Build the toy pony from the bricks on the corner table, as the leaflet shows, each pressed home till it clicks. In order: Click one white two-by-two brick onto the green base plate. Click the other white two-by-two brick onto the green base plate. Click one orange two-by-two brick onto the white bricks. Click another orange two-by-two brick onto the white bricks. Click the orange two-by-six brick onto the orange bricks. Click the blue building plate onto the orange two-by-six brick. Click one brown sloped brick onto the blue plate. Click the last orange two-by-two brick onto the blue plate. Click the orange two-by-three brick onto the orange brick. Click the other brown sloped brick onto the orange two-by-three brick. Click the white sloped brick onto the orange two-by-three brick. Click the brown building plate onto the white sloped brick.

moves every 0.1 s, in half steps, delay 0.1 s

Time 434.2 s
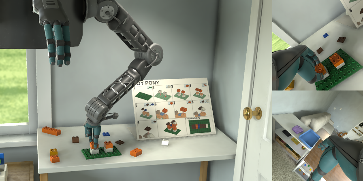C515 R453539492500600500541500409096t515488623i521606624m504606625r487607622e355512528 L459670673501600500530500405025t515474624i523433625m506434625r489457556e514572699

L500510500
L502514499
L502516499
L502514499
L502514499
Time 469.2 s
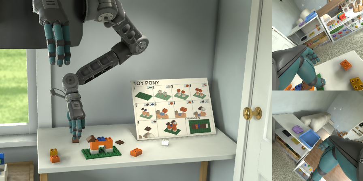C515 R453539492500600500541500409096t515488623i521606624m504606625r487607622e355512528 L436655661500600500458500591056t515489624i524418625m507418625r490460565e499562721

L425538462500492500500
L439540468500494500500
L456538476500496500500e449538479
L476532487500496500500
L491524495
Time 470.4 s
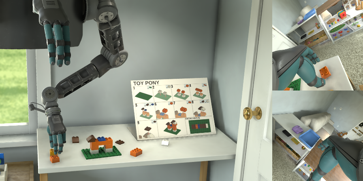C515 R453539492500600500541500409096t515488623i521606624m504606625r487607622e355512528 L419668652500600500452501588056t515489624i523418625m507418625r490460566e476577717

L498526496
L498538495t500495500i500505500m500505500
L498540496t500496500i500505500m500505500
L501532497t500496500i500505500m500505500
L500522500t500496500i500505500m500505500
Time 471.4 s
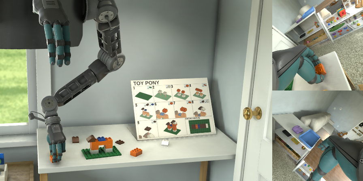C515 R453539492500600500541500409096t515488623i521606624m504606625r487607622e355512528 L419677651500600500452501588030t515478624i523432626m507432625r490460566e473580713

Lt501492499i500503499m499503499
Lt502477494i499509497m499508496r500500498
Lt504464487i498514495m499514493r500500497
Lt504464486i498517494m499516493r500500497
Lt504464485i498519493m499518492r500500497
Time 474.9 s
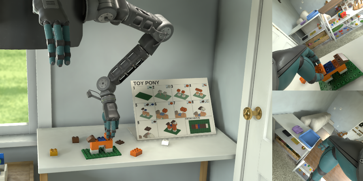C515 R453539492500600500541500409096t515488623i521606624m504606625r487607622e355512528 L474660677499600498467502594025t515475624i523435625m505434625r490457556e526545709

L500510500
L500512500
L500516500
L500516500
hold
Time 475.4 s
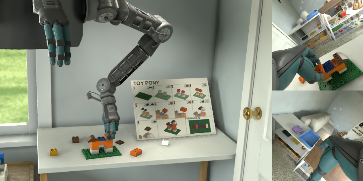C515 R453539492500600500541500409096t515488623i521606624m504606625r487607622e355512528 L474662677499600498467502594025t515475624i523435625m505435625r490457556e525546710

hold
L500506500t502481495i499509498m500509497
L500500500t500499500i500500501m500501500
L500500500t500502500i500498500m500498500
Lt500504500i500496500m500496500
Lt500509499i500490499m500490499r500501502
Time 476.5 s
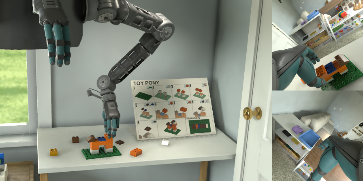C515 R453539492500600500541500409096t515488623i521606624m504606625r487607622e355512528 L474657677499600498465502594057t515490624i523418626m506418625r490460563e527544709

L571470487500470500500
L582490487500468500500
L586504485500468500500
L584512486502470499500
L571532487501470497500
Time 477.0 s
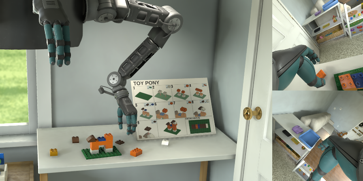C515 R453539492500600500541500409096t515488623i521606624m504606625r487607622e355512528 L494653674499600499441501581056t515489624i523418626m506418625r490460565e535535701

L553550491501470497500
L527560496502472499500
L510556498502478499500
L502542499500486500500
L500526500500492500500
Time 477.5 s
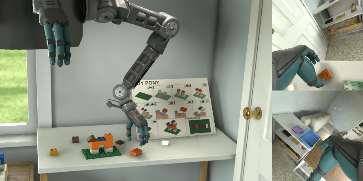C515 R453539492500600500541500409096t515488623i521606624m504606625r487607622e355512528 L504666672500600500423500564056t515489624i523418626m506418625r490460566e531541704

L500512500
hold
hold
hold
L501510502t500495500i500505500m500505500
L500524504
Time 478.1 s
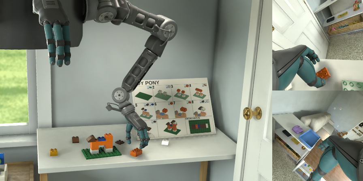C515 R453539492500600500541500409096t515488623i521606624m504606625r487607622e355512528 L504668672500600500422500562056t515489624i523418626m506418625r490460566e529544705

L500536504t500495500i500505500m500505500
L499538503t500496500i500505500m500505500
L500530500t500496500i500505500m500505500
L500520500t500496500i500506500m500504500
Lt500496500i500506500m500504500
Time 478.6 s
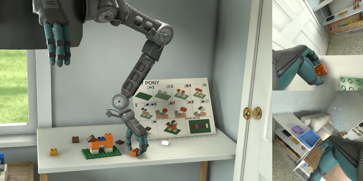C515 R453539492500600500541500409096t515488623i521606624m504606625r487607622e355512528 L504676673500600500422501562041t515482624i523426626m506426625r490460566e525550707

L500502500t500496500i500506500m500504500
Lt500496500i500506500m500504500
Lt500495500i500506500m500504500
Lt500500499i500501500m500504501
Lm500505500
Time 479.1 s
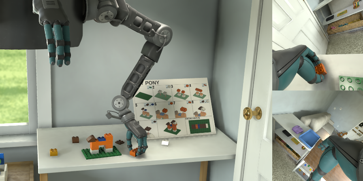C515 R453539492500600500541500409096t515488623i521606624m504606625r487607622e355512528 L504677673500600500422500562029t515478625i524434626m506432625r490460566e524551708

Lt501490498i500506498m500502498
Lt502475494i499513496m500507496r500499498
Lt504464488i498518494m499513494r500500497
Lt504463486i497520493m499516493r500500497
L500496500r500500497
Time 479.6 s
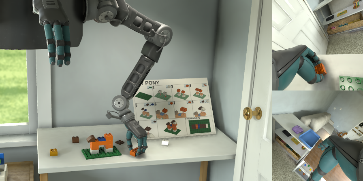C515 R453539492500600500541500409096t515488623i521606624m504606625r487607622e355512528 L504677673500600500422500562026t514475624i524435626m506434625r490459564e524551708

L500476500500502500500r500500497
L501450502500506500500t505464486r500500497
L503422501500516500500r500499497
L498404501498526501500
L477406504498530501500
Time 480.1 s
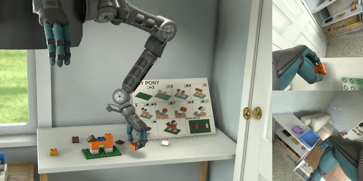C515 R453539492500600500541500409096t515488623i521606624m504606625r487607622e355512528 L504667673500600500426500567025t514475624i525436626m506434625r490459559e530543705

L449420508498532501500r500499498
L419454511498532501500
L403482514498532501500
L397500516498530501500
L407504514498526501500
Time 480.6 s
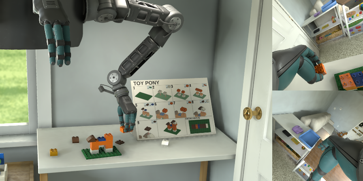C515 R453539492500600500541500409096t515488623i521606624m504606625r487607622e355512528 L489651675500600499448501585025t514475624i525436626m506434625r490458556e534534702

L436510509498520501500t506464485i496520492r500499499
L465514505501512502500
L487512501
L496508500
L500504500
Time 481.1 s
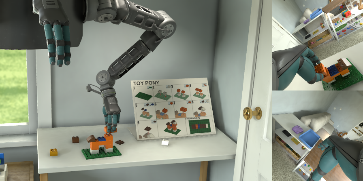C515 R453539492500600500541500409096t515488623i521606624m504606625r487607622e355512528 L474653677499600498461501592025t515475624i523435626m506434625r490457555e528541708

L502502499
hold
hold
L500504500498502501500
L501508502498504501500
L501508502498504501500
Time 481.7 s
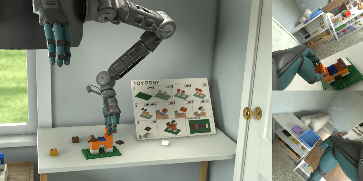C515 R453539492500600500541500409096t515488623i521606624m504606625r487607622e355512528 L474654677499600498462501592025t515475624i523435626m506434625r490457555e528541708

L500508500
L500508500
L499508498
L500510500
L502514499
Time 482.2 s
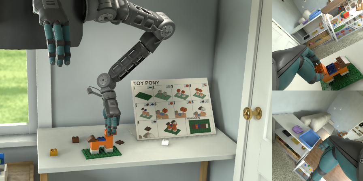C515 R453539492500600500541500409096t515488623i521606624m504606625r487607622e355512528 L474656678498600497463502593025t515475624i523435626m506434624r490457555e527542709

L502516499
L502516499
hold
hold
L500506500t503472491i498515495m500512496
L500500500t501490498i500505499m500504499
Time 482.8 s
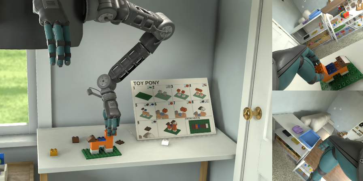C515 R453539492500600500541500409096t515488623i521606624m504606625r487607622e355512528 L474657678498600497463502593025t515475624i523435625m506434624r490457555e527543709

L500500500t500501500i500499500m500499500
L500498500t500503500i500497500m500497500
L498484501t500504500i499495500m500495500
L495468504500494500500t500514499i500483499m500483500r500502504
L481458515500476500500t500512500i500485500m500487501r500503506e500498500
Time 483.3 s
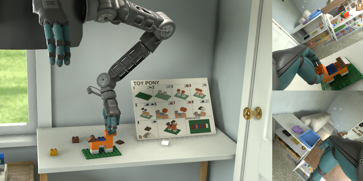C515 R453539492500600500541500409096t515488623i521606624m504606625r487607622e355512528 L474654678498600497463502593035t515480624i523430626m506429625r490457555e528542708

L462456528502458499500t500507500i500491500r500503507
L445472538502448499500i500498500r500501506
L436492547502444499500r500500504e435552545
L433508546502444499500r500499503e423558544
L436516543499446498500e416554543
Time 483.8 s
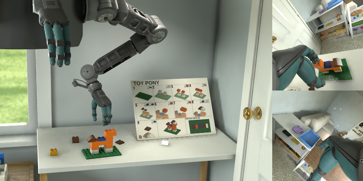C515 R453539492500600501541500409096t515488623i521606624m504606625r487607622e355512528 L462648687499600498428501569057t515489624i523418625m506418625r490460565e520547715

L437524544502446499500r500500501
L439530544502444499500
L441536540502444499500
L442540542503446501500
L445542538501446502500
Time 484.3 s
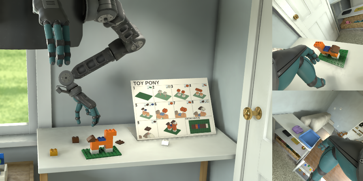C515 R453539492500600500541500409096t515488623i521606624m504606625r487607622e355512528 L445655698501600498403501525057t515489624i523417625m506418625r490460566e496559724

L447540538501446502500
L455540532503452501500
L469538523503462501500
L483530512500474500500
L494520505500484500500e486512493
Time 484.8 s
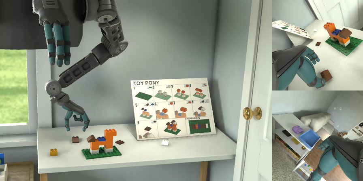C515 R453539492500600500541500409096t515488623i521606624m504606625r487607622e355512528 L434666707500600499402500483057t515489624i523417625m506418625r490460566e475565727

L498512501
hold
L500500500
hold
L500502500t500494500i500505500m500505500
L500512500
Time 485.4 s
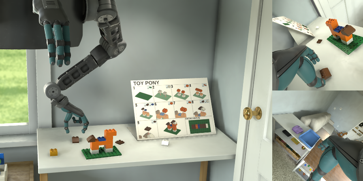C515 R453539492500600500541500409096t515488623i521606624m504606625r487607622e355512528 L434668707501600499402500478057t515489624i523417625m506418625r490460566e474566726

L499524498i500505500m500505500
L499536498t500496500i500505500m500505500
L497542499t500496500i500505500m500505500
L498534501i500505500m500505500
L500522500t500497500i500505500m500505500
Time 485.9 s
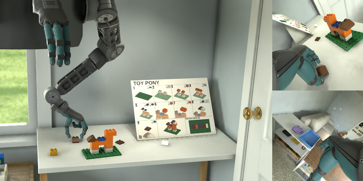C515 R453539492500600500541500409096t515488623i521606624m504606625r487607622e355512528 L433675707501600499402500478041t515482624i523426625m506426626r490460566e471569724

Lt500497500i500505500m500505500
Lt500496500i500505500m500506500
Li500505500m500506500
Lt500496500i500505500m500506500
Lt501500500i501500500m500501499
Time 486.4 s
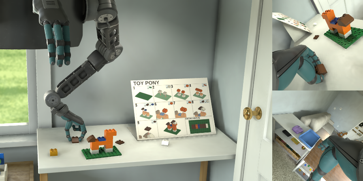C515 R453539492500600500541500409096t515488623i521606624m504606625r487607622e355512528 L433678707500600499402500478030t515478624i523433625m506434626r490460566e470571723

Lt501486497i500505498m500506497r500500499
Lt503472492i498512496m499512494r500500497
Lt503463486i497517494m499517492
Lt503465487r500500497
Lt503465487i498518494m499518492r500500497
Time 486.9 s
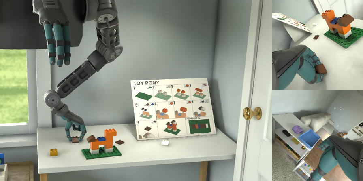C515 R453539492500600500541500409096t515488623i521606624m504606625r487607622e355512528 L433678707500600499402500478026t515476624i523435625m506435625r490460564e470571723

L500496500r500500497
L500476500500504500500r500500497
L503452497500512500500
L517434488500532500500t504465486r500499497
L531428477500552500500e575474505
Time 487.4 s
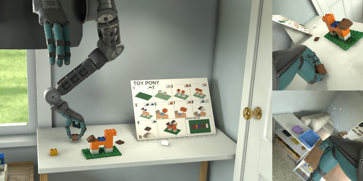C515 R453539492500600500541500409096t515488623i521606624m504606625r487607622e355512528 L433673706500600499402500482025t515476624i523435625m506436625r490460559e472568725

L544432467500562500500e592476495
L552440459500566500500r500499499
L555446457500566500500
L557448456498564501500
L560452453497564499500r500499499
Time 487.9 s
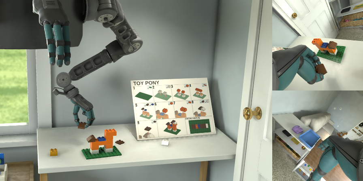C515 R453539492500600500541500409096t515488623i521606624m504606625r487607622e355512528 L445656698500600500407500536025t515475624i523435625m506435625r490458557e495560724

L563460449497564499500
L565476446498564501500
L567488445500564500500
L564496449500560500500
L558502454500554500500
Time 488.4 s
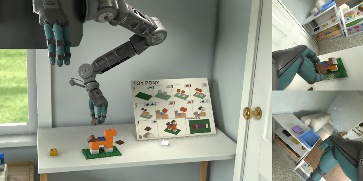C515 R453539492500600500541500409096t515488623i521606624m504606625r487607622e355512528 L461647684500600500443500582025t515475624i523435625m506435625r490457556e522548712

L541510466498538501500
L524514480498522501500
L508514494
L504510498
hold
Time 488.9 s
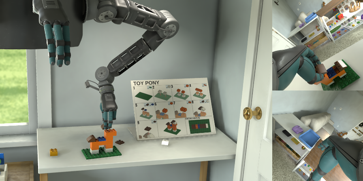C515 R453539492500600500541500409096t515488623i521606624m504606625r487607622e355512528 L471649676500600500471500596025t515475624i523435625m506435625r490457556e531540704

hold
hold
L498502501
L498506501498498501500
L500508500
L500508500
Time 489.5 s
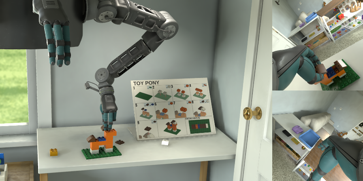C515 R453539492500600500541500409096t515488623i521606624m504606625r487607622e355512528 L471650676499600499469501595025t515475624i523435625m506435625r490457556e531541705

L500508500
L500508500
L500510500
L502514499
L503516501
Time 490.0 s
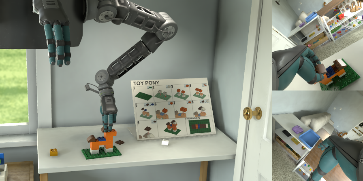C515 R453539492500600500541500409096t515488623i521606624m504606625r487607622e355512528 L471652676499600499469501595025t515475624i523435625m506435625r490457556e530542705

L503514501
hold
L503514501
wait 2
L500506500t502481495i499509497m499509496
L500500500t500499500i500501500m500501500
L500500500t500502500i500498500m500498500
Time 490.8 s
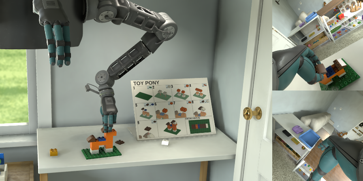C515 R453539492500600500541500409096t515488623i521606624m504606625r487607622e355512528 L471653676499600499469501595026t515476624i523435625m506435625r490457556e530543705

L500498500t500504500i500496500m500496500
L501484502500502500500t500508500i500490500m500489500r500501502
L505466502500508500500t500514500i500484500m500484500r500502506
L525456511500526500500t500509500i500488500m500488500r500503507
L546456519500546500500t500504500i500494500r500501506
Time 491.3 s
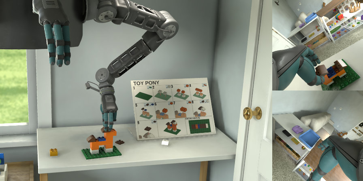C515 R453539492500600500541500409096t515488623i521606624m504606625r487607622e355512528 L471649677499600499472501596047t515486624i524424625m506423625r490458558e531540704

L564472525500556500500t500499500r500500504
L570490527500558500500r500500503
L571502531500558500500
L573508530501558502500
L573514530501558502500
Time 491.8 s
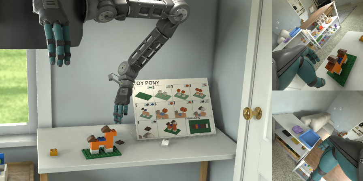C515 R453539492500600500541500409096t515488623i521606624m504606625r487607622e355512528 L487643683500600500520501598056t515489624i524418625m506418625r490460566e541521691

L571518529500558500500
L568524528500558500500
L566528529500558500500
L566530529500560500500
L566530529500560500500
